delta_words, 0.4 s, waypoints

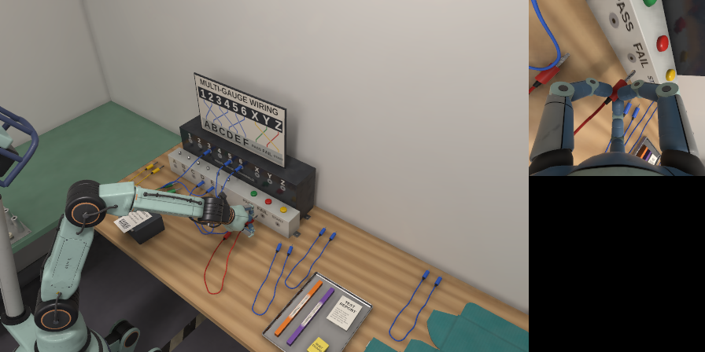R -81 1106 1047, 42 76 50, 91 -33 -26, 11, tips 0 -16 132, 9 5 129, -12 9 133. Base. Camera 1186, -2 65 76, 100 3 0

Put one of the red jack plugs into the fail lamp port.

R right 4 down 34 away 18 tipaway 0 close 11t500507495i499499500m507489492 B500500500
